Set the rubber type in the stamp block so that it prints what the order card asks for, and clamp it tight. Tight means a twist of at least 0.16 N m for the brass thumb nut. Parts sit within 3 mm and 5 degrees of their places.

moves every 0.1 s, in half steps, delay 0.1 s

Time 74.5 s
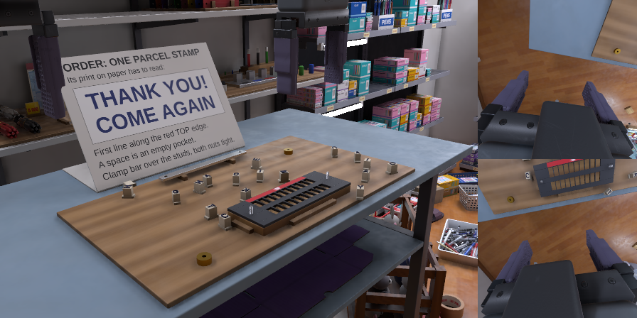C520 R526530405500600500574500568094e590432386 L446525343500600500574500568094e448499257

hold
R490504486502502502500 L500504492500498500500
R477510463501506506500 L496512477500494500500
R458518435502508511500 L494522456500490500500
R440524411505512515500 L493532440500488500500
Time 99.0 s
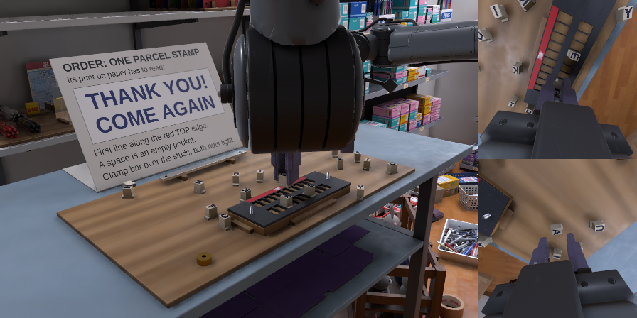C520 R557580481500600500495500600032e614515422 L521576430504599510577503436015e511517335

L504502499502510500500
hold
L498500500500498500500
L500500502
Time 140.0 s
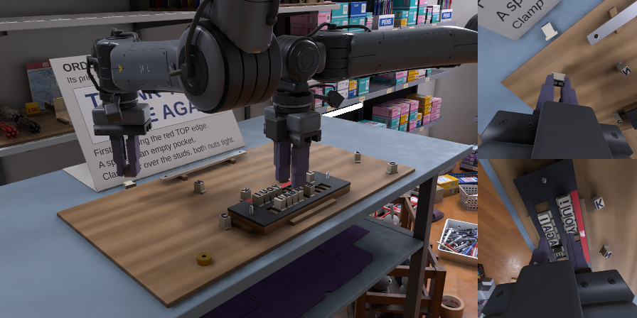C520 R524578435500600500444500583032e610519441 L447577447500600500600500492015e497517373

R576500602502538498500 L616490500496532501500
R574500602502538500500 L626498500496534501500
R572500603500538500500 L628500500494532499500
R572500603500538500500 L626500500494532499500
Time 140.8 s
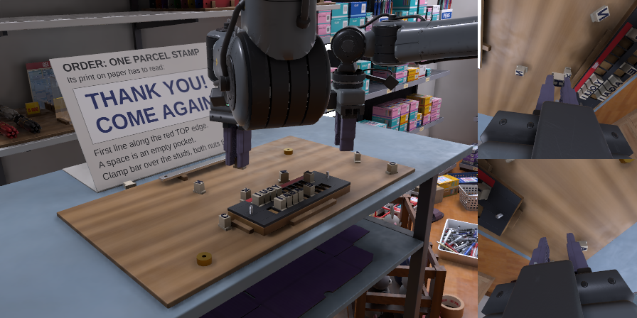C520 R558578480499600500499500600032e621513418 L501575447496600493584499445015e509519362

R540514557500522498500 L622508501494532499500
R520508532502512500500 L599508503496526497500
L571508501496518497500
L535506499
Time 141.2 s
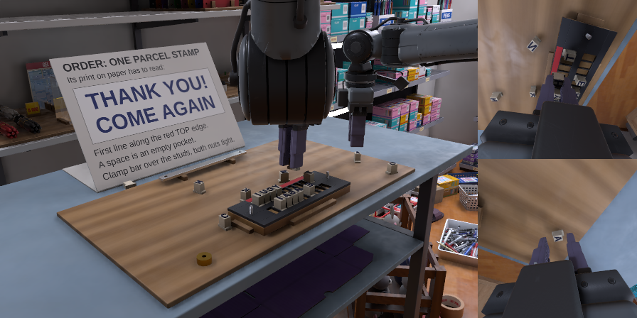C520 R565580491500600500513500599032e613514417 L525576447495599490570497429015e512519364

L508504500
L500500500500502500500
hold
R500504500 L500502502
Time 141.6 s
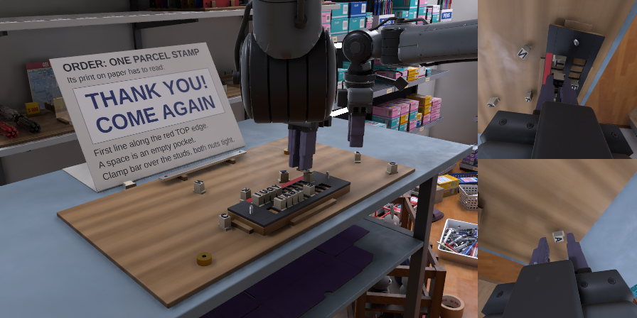C520 R565580490500600500513500599032e614514417 L528577447495599490568496427015e513519365

R500522502500496500500 L500514502
R500540502500494500500 L502526500
R500540500 L502526500
R500530500500498500500 L500520500
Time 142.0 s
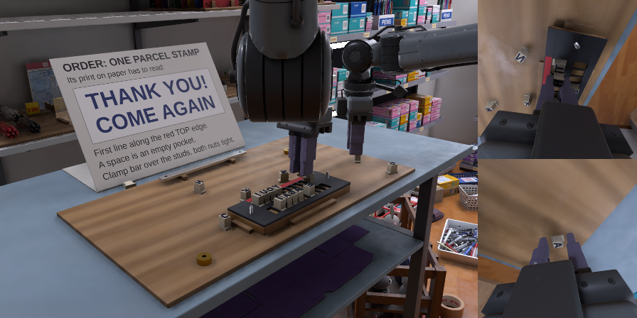C520 R565586491500600500510500599032e616514420 L528581447495599490568496427015e512519366

R500516500 L500516500
R498504500500500500468 L500510500
L501506504
L501502506500500498500
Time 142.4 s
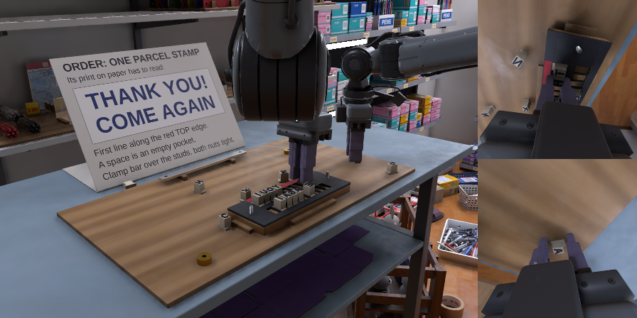C520 R565589491500600500510500600032e618514422 L528584447495599490568496427015e511519367

L501504506505500497500
L502504502511500496500
L500506500515500495500
L498508498514500492500
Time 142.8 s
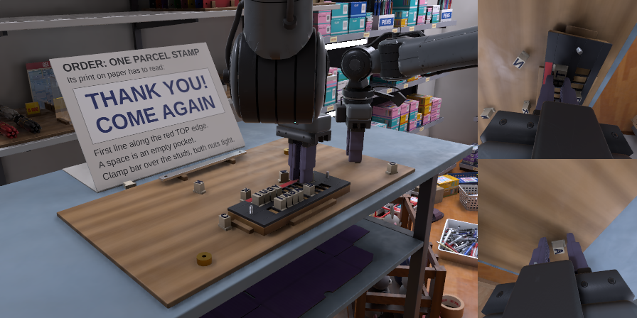C520 R565589491500600500510500600032e618514422 L528584448497600495568498427015e511519365

L500504500509500496500
L500500500
hold
hold
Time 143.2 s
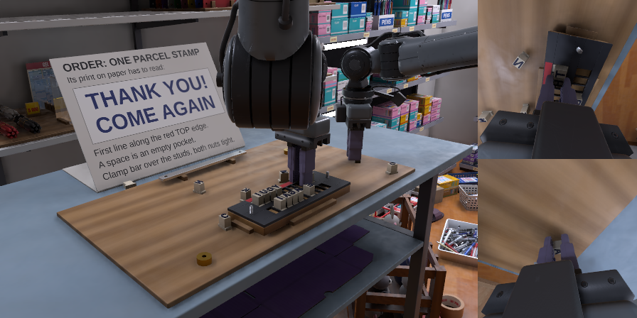C520 R565589491500600500510500600015e618514422 L528585448500600500568500426015e509519361

hold
hold
L500500500500500500513
hold
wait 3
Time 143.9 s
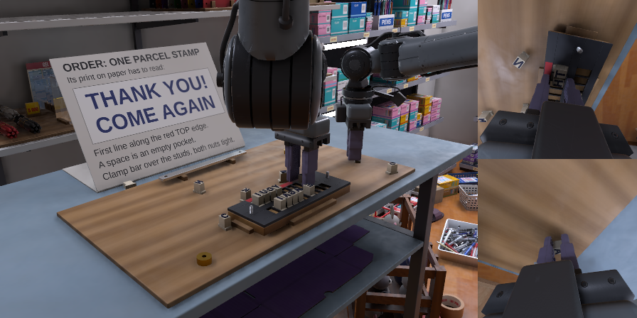C520 R565589491500600500510500600015e618514422 L528585448500600500568500426028e509519361

hold
R500492500 L500490500
R500478500 L500472500
R500464498 L487468502500498500504
R500454498 L463476501500494500500
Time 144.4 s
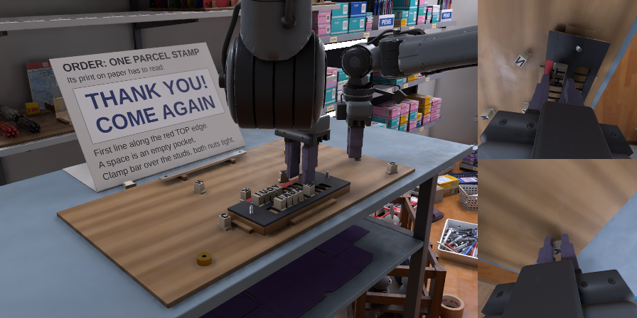C520 R565587491500600500509500600015e617514421 L528582448500600500568500426028e510519361

R490454488498500500500 L432484503500490500500
R470462468 L405490506500486500500
R446472441496500501500 L389494507500484500500
R428484417493500503500 L384498508500484500500
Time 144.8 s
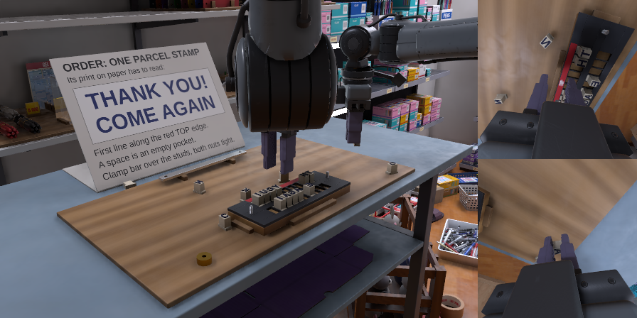C520 R562577487500600500510500600015e614513416 L514578449500600500573500432032e511519359

R413494402493492505500 L385502506500484500500
R410498397493478505500 L384504508500482502500
R410502397495450507500 L399508507500484502500
R408504395494414509500 L420510505500490500500
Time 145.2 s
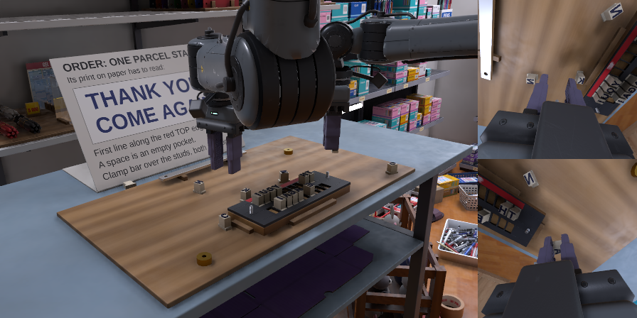C520 R544575467498600495502505600015e619513419 L489579450500600500581500442032e509519364

R420508407496402511500 L451510503500494500500
R436510429498414512500
R462510456498440508500 L498502502
L502500500
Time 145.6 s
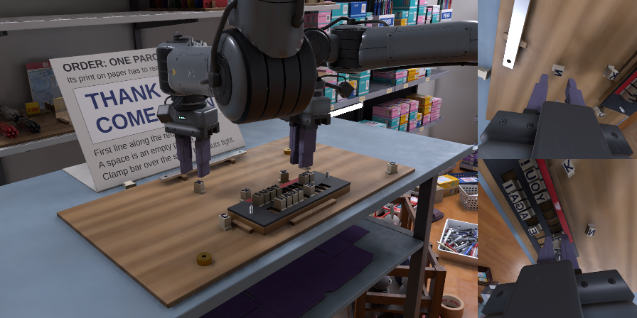C520 R527576447495599491441505581015e613516426 L477580451501600500584499446032e506519367

R495502495498494500500
R498500500500498500500
hold
hold
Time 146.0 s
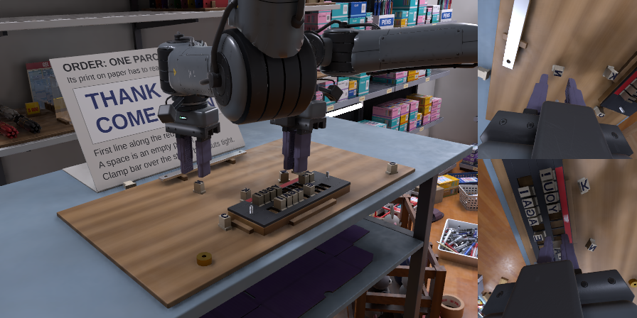C520 R525577444495599490432504573015e611517426 L477580451500600500584500446032e506519367

hold
R502514500 L500522500500502500500
R504528503 L498544498500506500500
R504528503 L498542498
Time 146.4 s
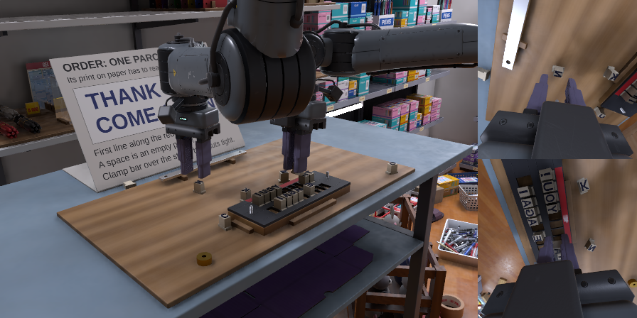C520 R525578444495599490432504573015e611517427 L477582451500600500584500446032e505519367

R500520500 L500528500
R500514500 L500516500
R500510502 L500504500500500500468
R501506504 L500500500
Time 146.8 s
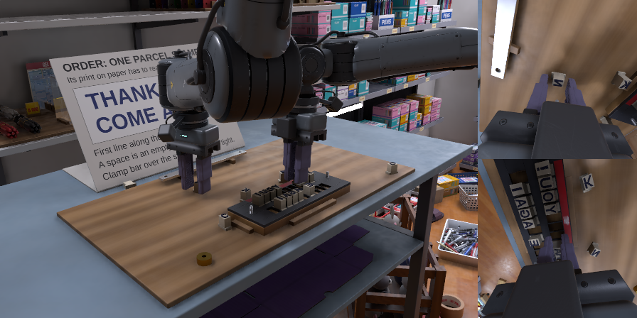C520 R525583445495599490432504573015e612517431 L477589451500600500583500444032e502518367

R503502507
R501502504504500499500
R500504502509500496500
R498506500514500492500
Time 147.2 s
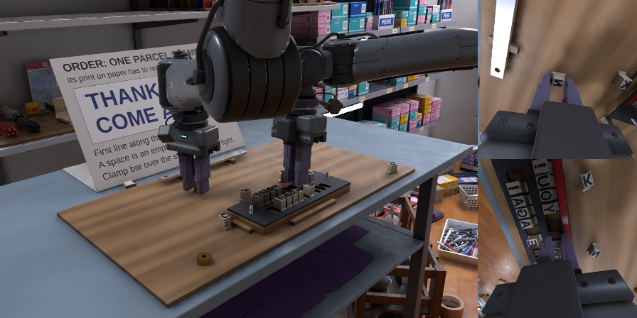C520 R526584445496599491432504573015e613518433 L477589450500600500583500444018e502518367

R498506500516500493500
R500504500
hold
hold
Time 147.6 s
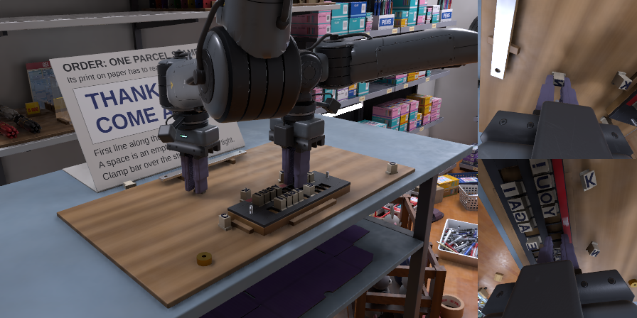C520 R526585445500600500432500573015e613518443 L477589451500600500583500444015e502518367

R500500500500500500513
hold
hold
hold
hold
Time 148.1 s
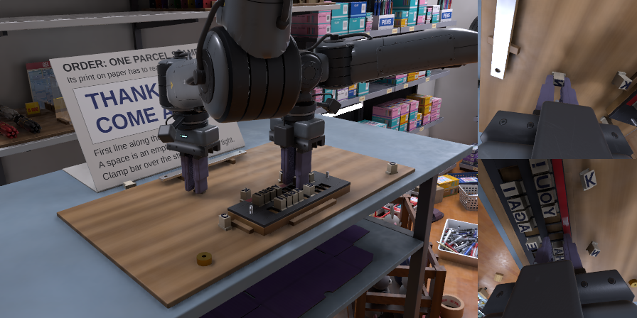C520 R526585445500600500432500573028e613518443 L477589451500600500583500444015e502518367

hold
R500496500 L500498500
R500482500 L500486500
R499466504 L500470500
R500468522 L500458500
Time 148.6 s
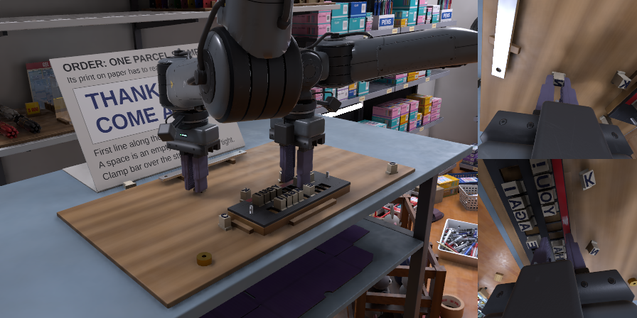C520 R526583445500600500432500573028e613518442 L477588451500600500583500444015e503519367

R499476547 L502454498
R497484579 L517458487500504502500
R495492599 L535466468499508504500
R496498607 L555478447497510506500
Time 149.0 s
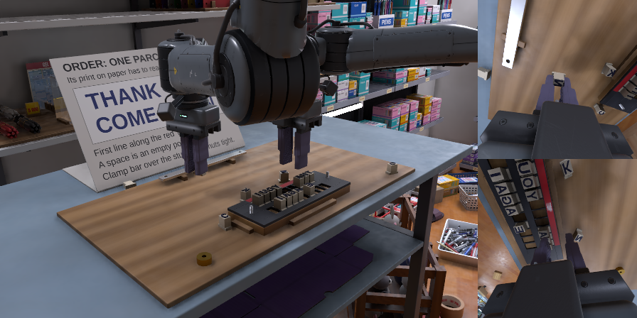C520 R525578456500600500432500573028e610518436 L478578450500600500582500443015e507519366

R495498609 L570490434497512506500
R495498609 L577498429497514506500
R495500609 L577500427495516505500
R495500609502502500500 L575504427495516505500
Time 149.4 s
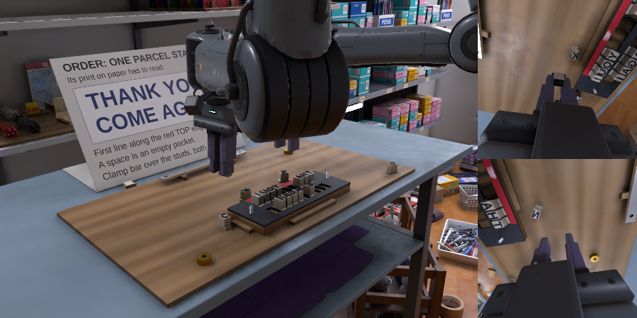C520 R524577480500600499432500573028e599519437 L493575436495600499577503436015e511519349

R496500607 L574508433497514506500
R497500587 L560510444497510506500
R496498562 L542510459497508504500
R498498532 L522508480
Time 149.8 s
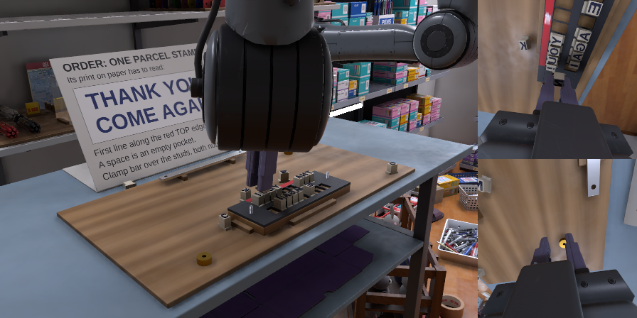C520 R523578502500600499432500573028e590519447 L508576421489599497569505428015e504516335

hold
hold
hold
L500514500
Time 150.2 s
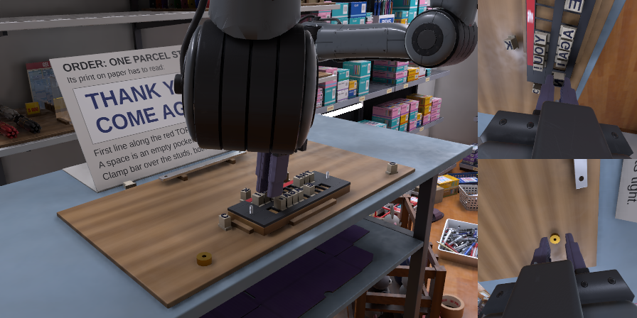C520 R523577506500600500432500574028e588519449 L511577419489599496568505427015e502516333

L500526500
L500526502
L500522502
L502514500
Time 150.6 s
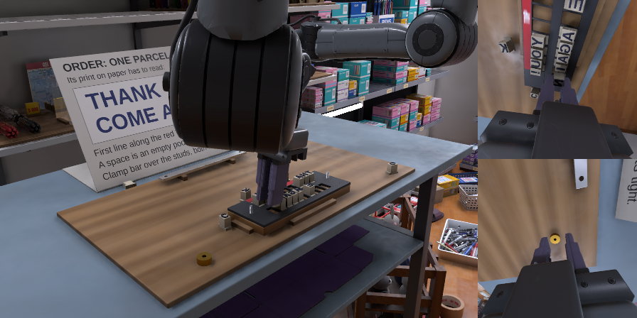C520 R523577506500600500432500574028e589519449 L511582419489599496568505427015e500516335

L500508500
L504504501
L508504502500500498500
L506504501501500494500
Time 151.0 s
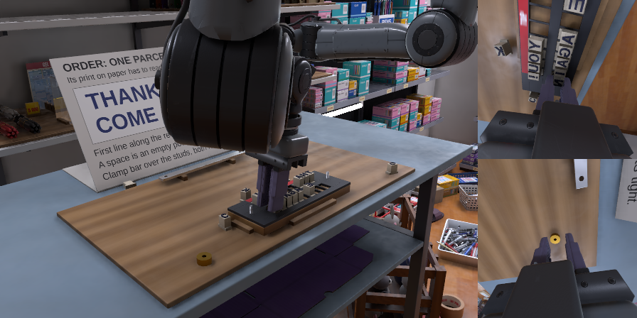C520 R523577506500600500432500574028e589519449 L511584419489599496568505427015e498516335

L504504503504500491500
L502506502505500487500
L500508500505500485500
L502504500504500491500
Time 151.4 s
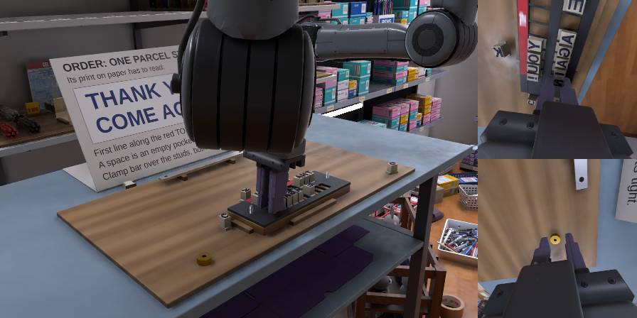C520 R523577506500600500432500574028e589519449 L511585419496600498568502427015e504516333

L502500500503500496500
hold
hold
L500500500500500500513
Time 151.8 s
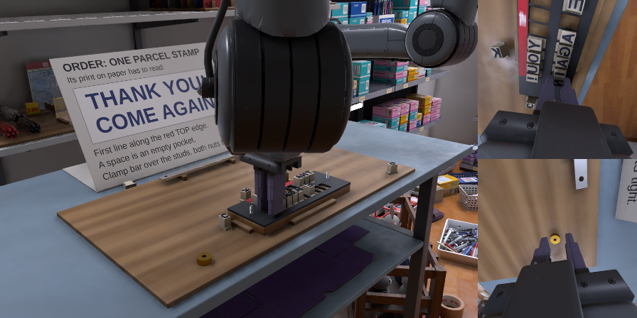C520 R523577506500600500432500574028e589519449 L511585419500600500568500427015e508515332

hold
hold
hold
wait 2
L500498500
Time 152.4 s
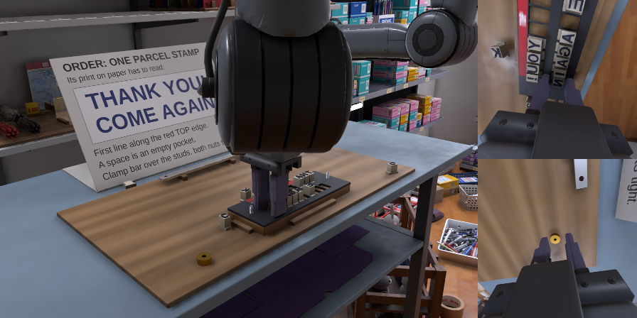C520 R523577506500600500432500574028e589519449 L511585419500600500568500427028e508515332

L500482500
L501466504500498500500
L507468528500482500500
L515480558500464500500
